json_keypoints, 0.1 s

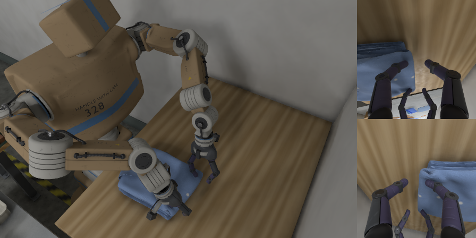R 519 -128 888, 16 19 -97, -99 0 -17, 37, tips 0 -26 146, 0 27 146. L 518 14 889, 17 -24 -96, 99 4 16, 36, tips 0 26 146, 0 -26 147. Base. Camera 768 -428 1744, -42 53 -74, 80 60 -2
{"right": {"points": [500.0, -151.1, 1004.0, 547.4, -128.2, 892.5, 491.5, -128.2, 883.2], "thumb": [0.0, -26.5, 145.8], "index": [0.0, 26.8, 146.1]}, "left": {"points": [497.8, 43.2, 1003.5, 545.4, 15.2, 893.3, 490.5, 13.2, 884.2], "thumb": [0.0, 26.4, 146.1], "index": [0.0, -25.9, 146.5]}, "base": [0.0, 0.0, 0.000]}

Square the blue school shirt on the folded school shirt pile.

{"right": {"points": [500.7, -151.6, 1003.8, 548.9, -128.1, 892.8, 493.3, -128.0, 883.0], "thumb": [0.0, -26.4, 145.8], "index": [0.0, 26.6, 146.0]}, "left": {"points": [498.7, 42.4, 1002.9, 547.1, 15.2, 893.0, 492.5, 13.0, 883.5], "index": [0.0, -26.1, 146.5]}}
